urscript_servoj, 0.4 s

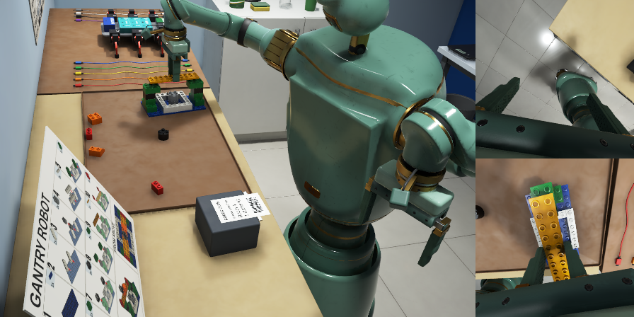R joints -46 64 80 120 146 -145 73, 284 -539 935, 1 1 -100, -18 -98 -1, 31. L joints 164 79 -123 128 163 -133 103, 360 355 1038, 0 0 -100, 9 -100 0, 110. Torso joints 220. Base. Camera 943 635 1563, -52 -64 -57, -81 58 9
servoj([-0.8084, 1.1245, 1.4025, 2.0955, 2.5444, -2.5246, 1.2795]) # right
rq_move(183) # right
servoj([2.8656, 1.3865, -2.1477, 2.2325, 2.8495, -2.3155, 1.7926]) # left
rq_move(0) # left
set_torso([0.220])
set_base([0.000, 0.000, 0.0000])

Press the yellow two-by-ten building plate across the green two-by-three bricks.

servoj([-0.7797, 1.1064, 1.3595, 2.0945, 2.5023, -2.5065, 1.2486]) # right
rq_move(255) # right
set_base([0.000, 0.000, 0.0003])
